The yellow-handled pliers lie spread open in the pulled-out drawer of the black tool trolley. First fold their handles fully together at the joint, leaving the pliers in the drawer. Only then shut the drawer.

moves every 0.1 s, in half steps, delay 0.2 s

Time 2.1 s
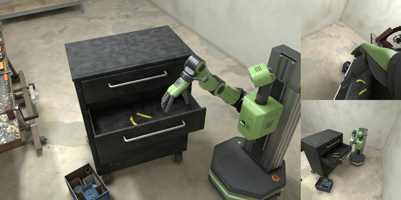C539 R524719499500600500411500455096t515488623i521606624m504606625r487607622e579725546

hold
Rt500499499i500502499
Rt500492497i500509496m500505498r500503499
Rt499485492i500518489m500512493r500509495
Rt501480487i500521486m500520486r500515490
Rt501484487i500514489m500514489r500516488
Rt500491492i500509492m500510492
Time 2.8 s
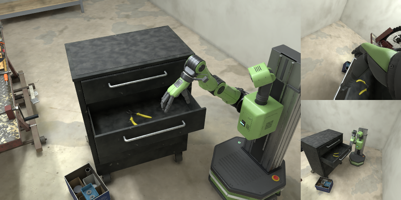C539 R524719499500600500411500455096t515480620i521614621m504612623r487610620e579725546

Rm500506495r500508493
Rt500498497i500502497r500506495
Rt500499498
R500498500
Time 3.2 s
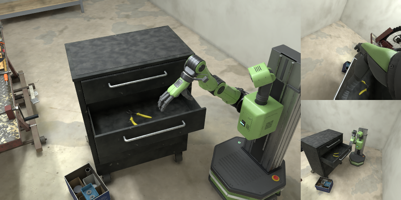C539 R524719499500600500411500455096t515465608i521629608m504628610r487627608e579725546

R500492500e500492500
R500484500e497486499
R500478500e497478499
R500472500e500472500
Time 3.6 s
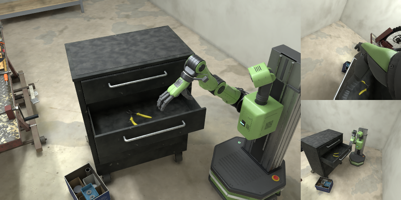C539 R524718499500600500411500455096t515464606i521630607m504630608r487631604e579724546

R500464500e500464500
R500458500e503456501
R499452498e510446505
R499446498e513440506
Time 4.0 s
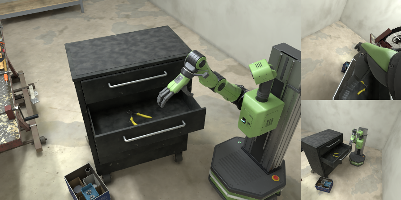C539 R524712499500600500411500455096t515464606i521630607m504630608r487631604e579718546

R500444500e510444505
R499450498e505450503
R497452499e503454501
R499454498e500456500
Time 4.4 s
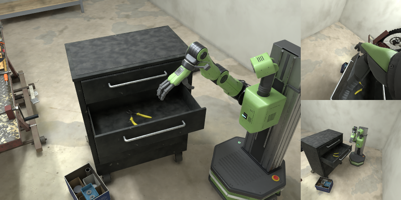C539 R524701499499600500410499456096t515464606i521630607m504630608r487631604e581706547

R499450498e501454502
R499452498e502454499
R499452498e500454500
R499452498e500456500
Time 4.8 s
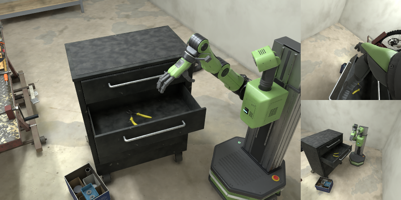C539 R524691499499600500410499456096t515464606i521630607m504630608r487631604e581696547

R497452499e501454502
R497452499e503454501
R500450500e503454501
R500450500e503454501
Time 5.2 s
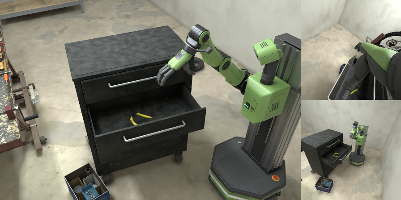C539 R524681499499600500410499456096t515464606i521630607m504630608r487631604e581686547

R499454498e500456500
R497454499e500456500
R497454499e500456500
R499452498e500454500
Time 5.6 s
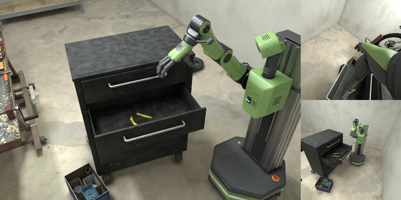C539 R524671499499600500410499456096t515464606i521630607m504630608r487631604e581676547

R499452498e500454500
R499452498e500456500
R499450498e503452501
R500452500e503454501
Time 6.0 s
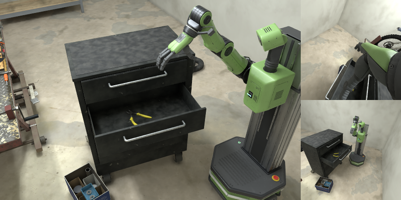C539 R524661499499600500410499456096t515464606i521630607m504630608r487631604e581666547

R500452500e501454502
R497452499e500454500
R497452499e500454500
R499452498e500454500
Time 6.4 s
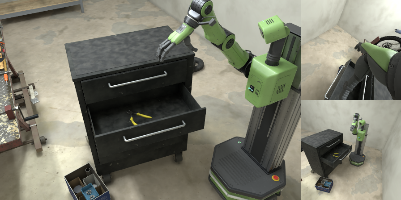C539 R524651499499600500410499456096t515464606i521630607m504630608r487631604e581656547

R499452498e500456500
R499452498e500456500
R499454498e500456500
R500458500e497460499
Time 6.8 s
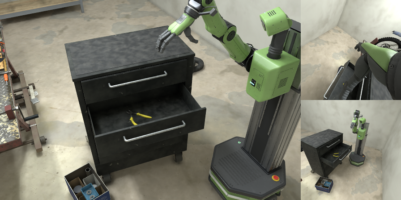C539 R524641499499600500410499456096t515464606i521630607m504630608r487631604e581646547

R500462500e488468495
R497470499e488476495
R497480499e495482497
R500486500e500486500
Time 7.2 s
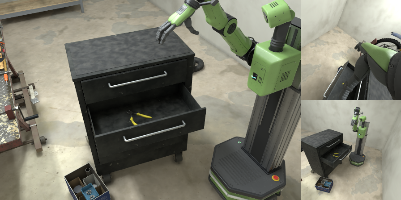C539 R524632499500600500410500455096t515464606i521630607m504630608r487631604e579638547

R503490501
R503496501
hold
hold
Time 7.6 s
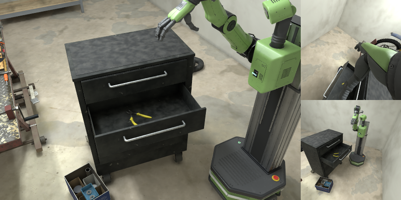C539 R524629499500600500411500455096t515464606i521630607m504630608r487631604e579634546

hold
R481524506503498497500t500502502i500498502m500498502r500498502
R460550513504496492500t500503503i500499501m500499500r500495504
R440572517505494490500t500508506i500495503m500497501
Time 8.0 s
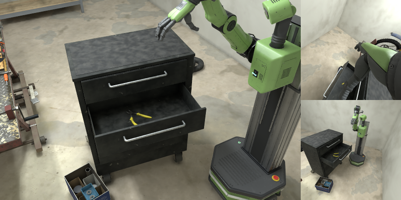C539 R524629499500600500411500455096t515464606i521630607m504630608r487631604e579635546

R433584520507494489500t500503504i500498502m500498502
R436586523506494492500t500506504i500495503m500497502r500499501
R443584525506496494500t500498499i500499501m500498502
R443586527504496494500t500503502i500498502
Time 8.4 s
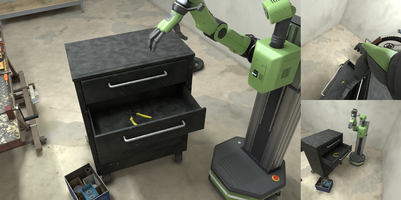C539 R513643503506600504412508452096t515469611i521626610m504628610r487626608e569645546

R444588529505496496500t500512507i500494504m500496502
R447590532505496496500t500501500i500501500m500500501
R452590533506496498500t500494497i500502499
R457592535
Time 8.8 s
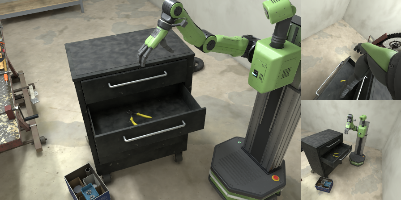C539 R501662508510599508415513450096t515474614i521623612m504625612r487626609e558662547

R459592536504498501500
R464594539504498501500t500499499
R467594540505498503500
R471594541506498504500
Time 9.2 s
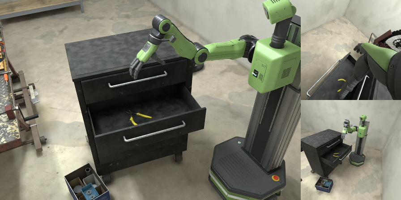C539 R492682516511599512416515448096t515468612i521624612m504626613r487626609e551679550

R472594543506500504500
R474596544506500504500
R477596545508500506500
R481596546508500506500
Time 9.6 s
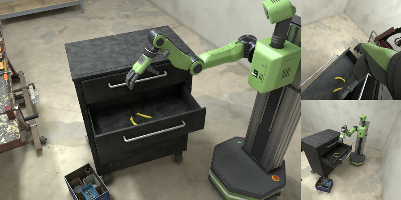C539 R485702525508598516416515448096t515468611i521624612m504626613r487626609e549698555

R481594546507500508500
R481594546507500508500
R484596547507500508500
R486596549508500510500
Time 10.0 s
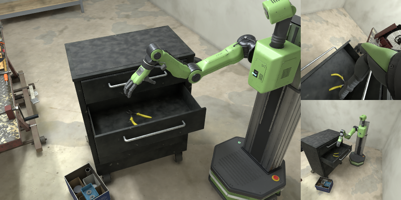C539 R481720533504598520415514449096t515468611i521624612m504626613r487626609e550716562

R486596549508500510500
R486596547508500512500
R488596548508500512500
R490596547508500512500
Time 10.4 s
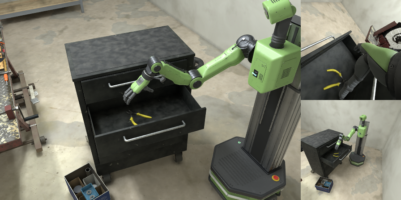C539 R477743545496596527414510450096t515468611i521624612m504626613r487626609e554732570

R491594549508500512500
R491588545506498513500
R494576540506498511500
R496560533504500507500
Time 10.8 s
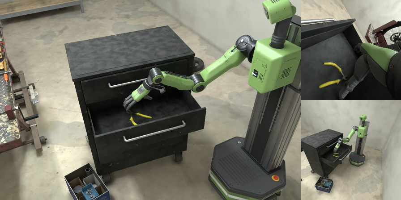C539 R474764555488594532413506450096t515469611i521624612m504626613r487626609e561745579

R497540524504500505500
R499520511
R501508502
R500500500
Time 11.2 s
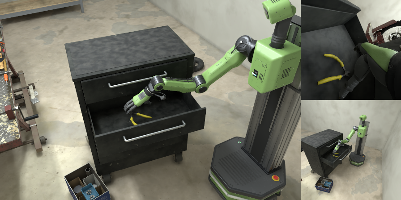C539 R473777563482592535414502450096t515469611i521624612m504626613r487626609e566751586

hold
hold
hold
R496520508500502500500t500505503i500495504m500494504r500496504
R494542515
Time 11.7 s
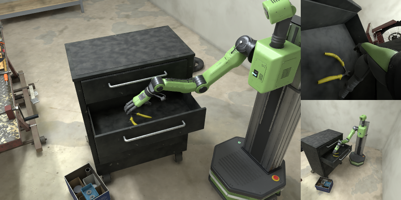C539 R473778563482592535414502450096t515469611i521624612m504626613r487626609e567751586

R495558516498504501500t500504503i500495504m500495504r500495504
R495560512i500497502m500497502r500496503
R498556507498502501500t500501501
R499548503497502499500t500502501
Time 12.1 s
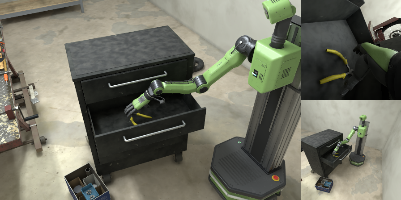C539 R471787566482592535413502452096t515473615i521619616m504620617r487621613e568752587

R500540500497502499500t500500499i500498501
R500530500t500506502i500495502m500497501
R500516500498500501500t500501501i500499500m500500501
Ri500502499m500501500
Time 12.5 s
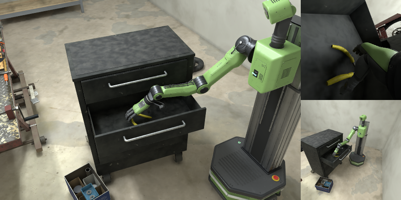C539 R471796567483593534412502453096t515475615i521618617m504618618r488619615e568753587

hold
hold
Rt500506504i500494505m500491506r500491506
Rt500512506i500490507m500488507r500487507
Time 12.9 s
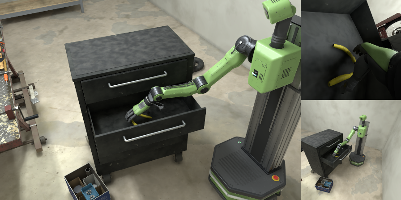C539 R471799567483593533412501453096t515476617i521618617m504618618r488619615e569753587

Rt500511506i500487507m500487506r500486505
Ri500484504m500487502r500487502
Rt500508502i500487502m500489500r500489500
Rt500511502i500504499m500501500r500487500
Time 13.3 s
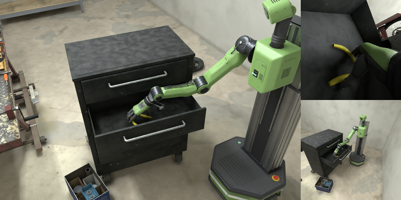C539 R471799567483593533412501453096t515487623i521606624m504605625r488604621e569753587

Rt500509501r500488500
Rt500496499i500494500m500497500r500497500
Rt500500501i500484502m500491500
Rt500511503i500481501m500487500r500499500
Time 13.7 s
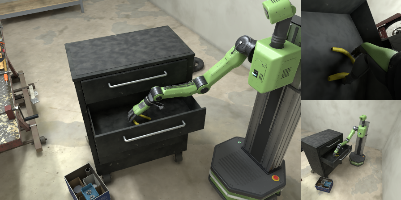C539 R471798567483593533412501453093t515497624i521606624m504603625r488589621e569753587

Rt500517503i500486500m500491500
Rt500514502i500490500m500493500r500496500
Rt500510501i500493500m500494500r500495500
Rt501507499i500494499m500494499r500495500
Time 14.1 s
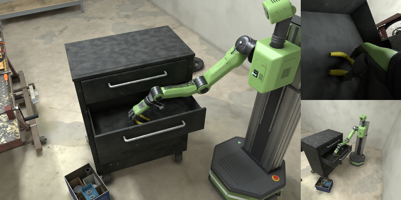C539 R471798567483593533412501453066t515506627i521584626m504589625r488588621e569753587

Rt501506498i500494499r500495500
Rt500505498i500495499m500496500r500496500
Rt500506498i500494499m500495500r500495500
Rt500509498i500491499m500493500r500493500
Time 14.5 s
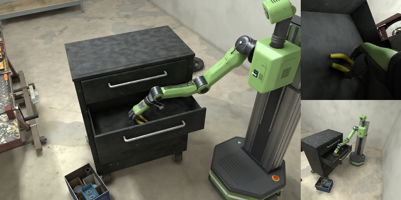C539 R471799567483593533412501453053t516513626i521578625m504583624r488582621e569753587

Rt501512498i500487499m500491500r500490500
Rt501514497i500485498m500491499r500490500
Rt501515497i499485498r500493500
Rt501517497m500494499r500496500
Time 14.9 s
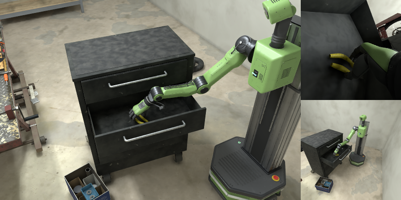C539 R471799567483593533412501453047t515513625i521576625m504575625r488573621e569753587

R500500500500500500500t502517498r500498500
hold
hold
R500488500t501509499i500494499m500498499
R500472500t500501500i500501500m500501500
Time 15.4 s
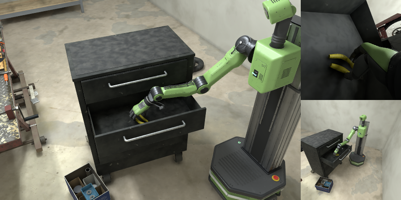C539 R471798566483593533412501453046t514513624i521575625m504573625r488567621e569753587

R501452496t500497500i500502500m500503500r500502500
R503438489t500489500i500510500m500510500r500511500
R510428467497500497500t500484500i500516500m500517500r500524500
R518428446492500494500t501484500i500518500m500519501r500523501
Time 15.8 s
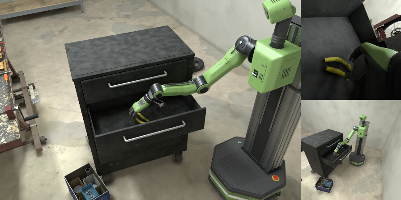C539 R471793566483593534412501453043t514516624i521574625m504573625r488567621e568753587

R524434431489498491500t501491500r500517500
R527442426488498489500
R530444423488498489500
R530442423488498489500
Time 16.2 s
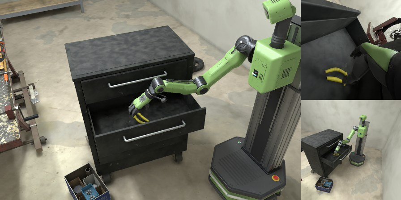C539 R475777554487595528412502452081t515498624i521594625m504594626r488594622e566751582

R529438427488498489500
R528434430490498489500
R528434432489498487500
R532440429489498487500
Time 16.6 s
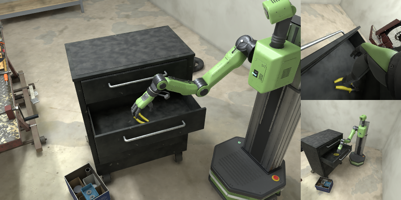C539 R482764538494598519413505451082t515498624i521595625m504595626r488596622e564747572

R538458423489498485500
R545478418489496485500
R549502417490496482500
R552522420492496482500
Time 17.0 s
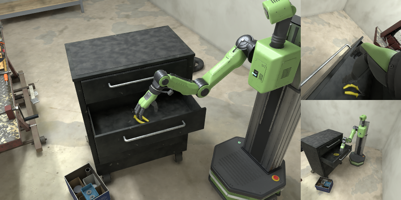C539 R490753522504599512415510449082t515498624i521595625m504595626r488596622e562739561

R549540425494498481500
R548554434496498480500
R547568449498500480500
R541574466500504481500
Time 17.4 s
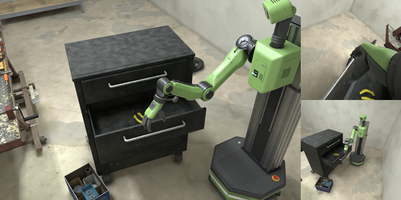C539 R501759505518598507418518446082t515498624i521595625m504595626r488596622e566738551

R530570488501506485500
R516556505503506489500
R507534508
R501512504501502497500
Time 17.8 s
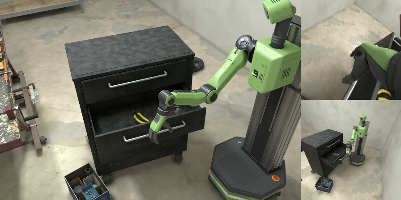C539 R509773500530595506420529448082t515498624i521595625m504595626r488596622e571741548

hold
R500498500
hold
hold
R495500516502504499500
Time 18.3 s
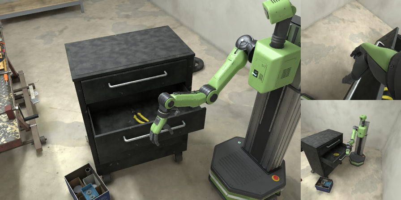C539 R509776501532594507419531450082t515498624i521595625m504595626r488596622e571742549

R488500533504508501500
R481500546504510501500
R477500554506512500500
R470500571507518502500
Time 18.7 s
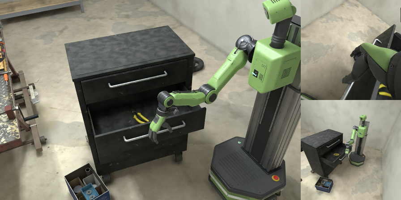C539 R508776505533594507418532453082t515498624i521595625m504595626r488596622e571742551

R465502585506522504500
R461502593506524506500
R460504597507526508500
R460506597506528511500r496500500
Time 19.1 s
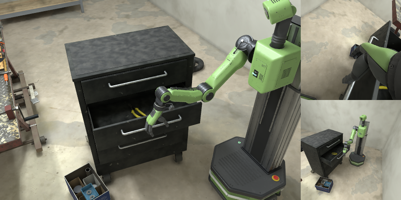C539 R502776519532595508412532464082t515498624i521595625m504595626r490596622e569745557

R459506595504528511500
R459506595504528513500r495500500
R459506595504528513500
R462506590502526514500r495500500
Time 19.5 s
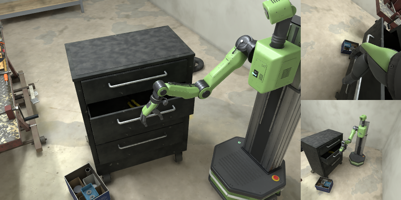C539 R494778537526596506405526482082t515498624i521595625m504595626r489596622e567748569

R467504580502522514500
R472504568502518512500
R477504558502516508500
R480502549502514506500r498500499
